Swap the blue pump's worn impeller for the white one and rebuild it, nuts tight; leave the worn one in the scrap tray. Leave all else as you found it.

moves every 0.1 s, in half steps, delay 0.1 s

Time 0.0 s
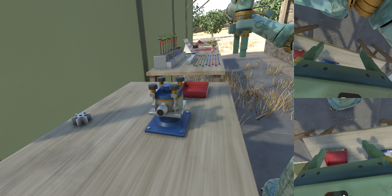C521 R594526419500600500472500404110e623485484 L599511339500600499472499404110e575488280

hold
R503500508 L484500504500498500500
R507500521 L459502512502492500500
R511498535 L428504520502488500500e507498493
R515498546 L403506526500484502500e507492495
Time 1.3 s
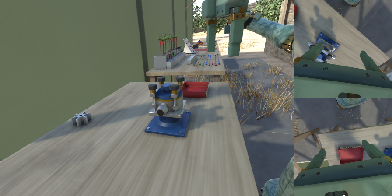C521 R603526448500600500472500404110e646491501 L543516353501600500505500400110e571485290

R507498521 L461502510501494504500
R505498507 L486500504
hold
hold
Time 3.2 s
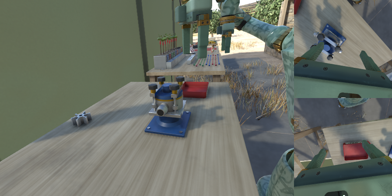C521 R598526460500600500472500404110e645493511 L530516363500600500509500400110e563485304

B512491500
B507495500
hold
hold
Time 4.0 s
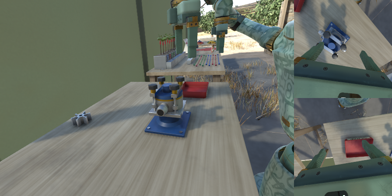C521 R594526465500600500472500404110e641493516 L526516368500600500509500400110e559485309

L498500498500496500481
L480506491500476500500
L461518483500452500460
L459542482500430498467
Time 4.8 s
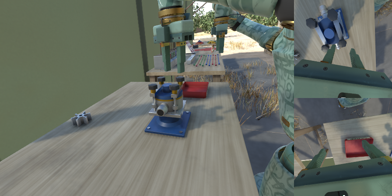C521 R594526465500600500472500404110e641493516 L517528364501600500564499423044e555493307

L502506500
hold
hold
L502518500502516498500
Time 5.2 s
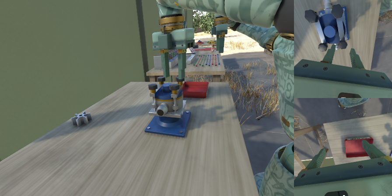C521 R594526465500600500472500404110e641493516 L517531364500600500573500431044e555496306

L502536502502526498500
L500542502500518500500
L500538500500508500496
L502524500
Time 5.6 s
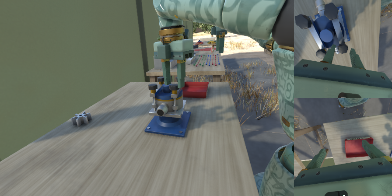C521 R594526465500600500472500404110e641493516 L517538364501600500563500422044e554499305

L502510500500492500460
L502502500500450500500e496518499
L502502498500404498500
L502502498500384498500
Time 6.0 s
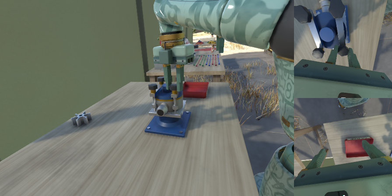C521 R594526465500600500472500404110e641493516 L517541365501600501581500441030e553503305

L502502498500382498500
L502502498499382496500
L502502498499382496500e493526505
L502502498499382496500
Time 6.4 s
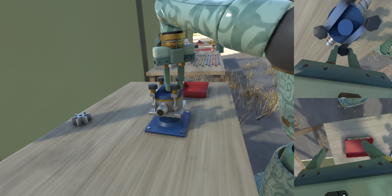C521 R594526465500600500472500404110e641493516 L517541365500600501597500525030e552506305

L502502498499380496500e497510505
L500502498501380496500e500502500
L500502498501382496500
L500502498501382496500e498502502
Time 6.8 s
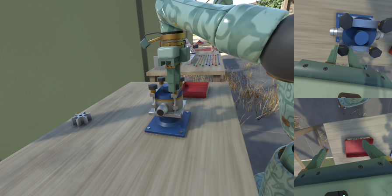C521 R594526465500600500472500404110e641493516 L517540365499600500541500591030e551509306

L500502498501380496500e502496498
L500502498501380496500
L500502498501382496500e500504498
L500502498500382498500e502498498
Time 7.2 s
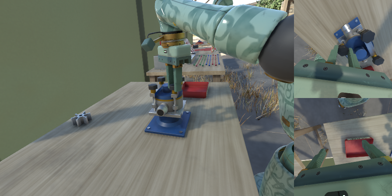C521 R594526465500600500472500404110e641493516 L517540365500600500454500589030e551509306

L499502496500380498500e500498500
L499502496499382496500
L501502496499382496500e498500502
L501502496499380496500e502494498
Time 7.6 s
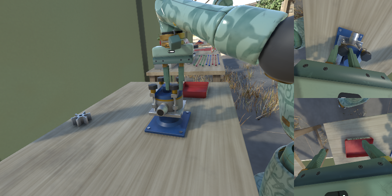C521 R594526465500600500472500404110e641493516 L517540365500600501402500520030e551510306

L501502496499380496500
L501502496499380496500e498502502
L502502498501382494500
L502502498501382494500
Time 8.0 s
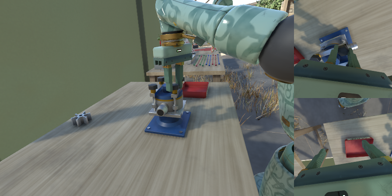C521 R594526465500600500472500404110e641493516 L517540365499600500424499435030e551509306

L501502496501398496512e493526507
L502502498502480498500
L502500500502570498500
L502496500500610500500
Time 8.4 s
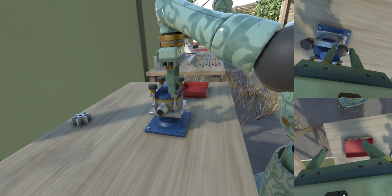C521 R594526465500600500472500404110e641493516 L517541364500600500453500412042e550513306

L502496500500616502500
L502498500502616502500
L502500500502616500500
L502498500500616502500
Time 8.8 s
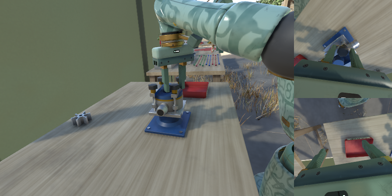C521 R594526465500600500472500404110e641493516 L517541364501600501402501481042e552508305

L500498500500616502500
L500498500500618502500
L502498500502616502500
L502498500502618502500
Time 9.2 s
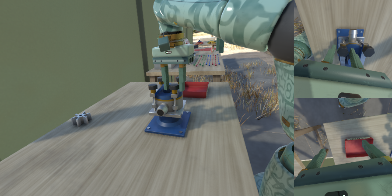C521 R594526465500600500472500404110e641493516 L517541364501600500424500565042e553503305

L502498500500618502500
L500498500500616502500
L500500500500616502500
L502500500502616502500
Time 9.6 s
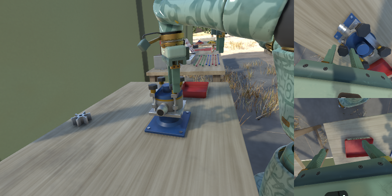C521 R594526465500600500472500404110e641493516 L517541364501600500503500600042e554500305

L502498500502616502500
L502498500500616502500
L500498500500618502500
L500498500502618502500
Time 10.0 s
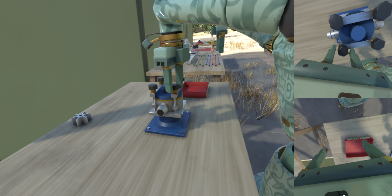C521 R594526465500600500472500404110e641493516 L517541364501600500580499560042e555497305

L502498498502616502500
L502498498500616502500
L500498500500618502500
L500498502500616502500
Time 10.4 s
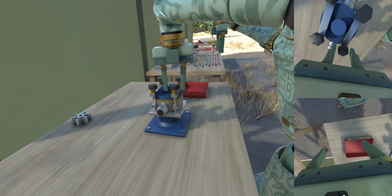C521 R594526465500600500472500404110e641493516 L517541364501600500597499475042e556494305

L502500500500600502460
L502500500500518500500
L502498498500428498500
L502498498500390498500
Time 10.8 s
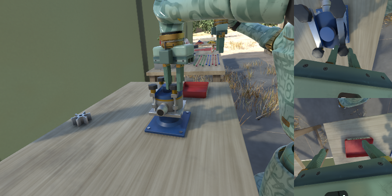C521 R594526465500600500472500404110e641493516 L517541364501600500581500441029e557493305

L502498500500382498500
L502498500500382498500
L502498500499382496500
L502498498499382496500
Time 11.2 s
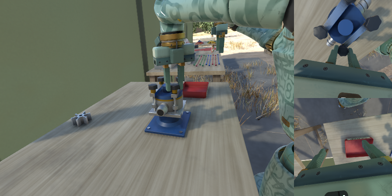C521 R594526465500600500472500404110e641493516 L517541364500600500593500537029e556495304

L500498498501384496500
L500498498501382496500
L500498498501382496500
L500498498501384496500
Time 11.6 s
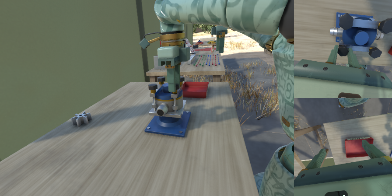C521 R594526465500600500472500404110e641493516 L517541365500600500540500592029e555497304

L500498498501382496500
L500498498502382498500
L500498498502382498500
L500498498502382498500
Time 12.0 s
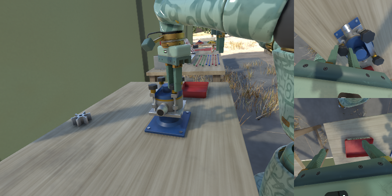C521 R594526465500600500472500404110e641493516 L517540365500600500453500588029e554500305

L500498498500384498500
L500498498500384498500
L502498498499382496500
L502500498499382496500e494522503
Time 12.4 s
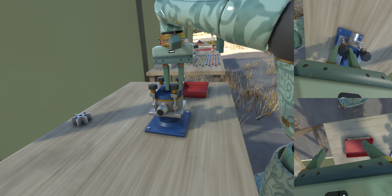C521 R594526465500600500472500404110e641493516 L517540365500600500402500519029e553503305

L502500498499382496500
L502500498501384496500
L502500498501384496500
L502500498501394496500
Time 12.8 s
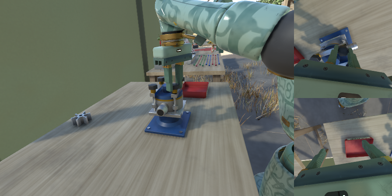C521 R594526465500600500472500404110e641493516 L517540365499600500424500435029e552508305

L502500498501404496500e495526505
L502500498501426496500
L502500498501464496500
hold
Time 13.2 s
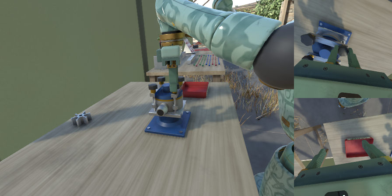C521 R594526465500600500472500404110e641493516 L517540365500600500476500403029e550512307

hold
L502498498500500500500
hold
hold
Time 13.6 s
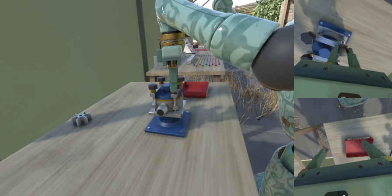C521 R594526465500600500472500404110e641493516 L517540365500600500478500402029e550513307

hold
L502500498502550500512
L502500498502600500500
L502498498502618500500
L502498500502618500500
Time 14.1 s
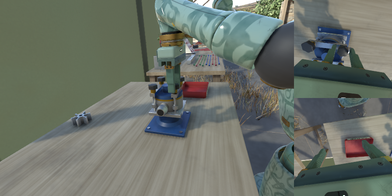C521 R594526465500600500472500404110e641493516 L517540364500600500444500417041e551511306

L502498500502618502500
L500498500502618502500
L500498500500616502500
L502498500500616502500
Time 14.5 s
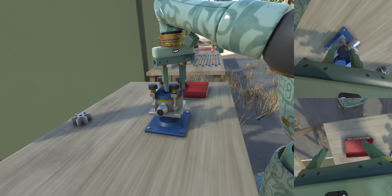C521 R594526465500600500472500404110e641493516 L517540364501600501400501492041e552506305

L502498500500616502500
L502498500502616502500
L502498500502618502500
L500498500500616502500
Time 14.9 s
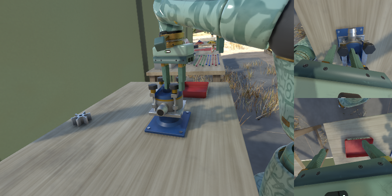C521 R594526465500600500472500404110e641493516 L517540364501600501432501573041e553502305

L500498500500616502500
L502498500502618502500
L502500500502618502500
L500498500500616502500
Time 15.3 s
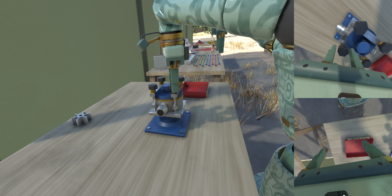C521 R594526465500600500472500404110e641493516 L517540364501600500515499599041e554499305

L502498500500616502500
L502498500502616502500
L500500498502616502500
L500498498502618502500
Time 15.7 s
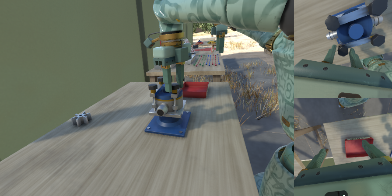C521 R594526465500600500472500404110e641493516 L517540364501600500586499551041e555496305

L502498500500618502500
L502498500500616502500
L502498500500616502500
L500498500500616502500
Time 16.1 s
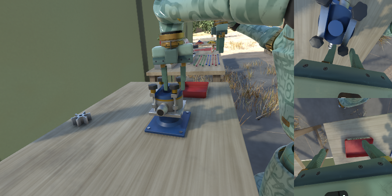C521 R594526465500600500472500404110e641493516 L517540364501600500593499464041e556493305

L500498500500616502500
L500498500500600502460
L502500500500518500500
L502500500500430498500
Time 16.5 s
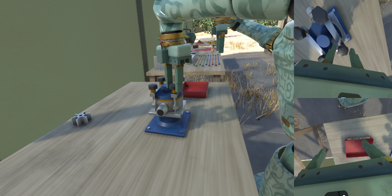C521 R594526465500600500472500404110e641493516 L517540364500600500535500406032e557491305

L504500499500390498500
L502500500500382498500
L502500500499382496500
L502500500499382496500
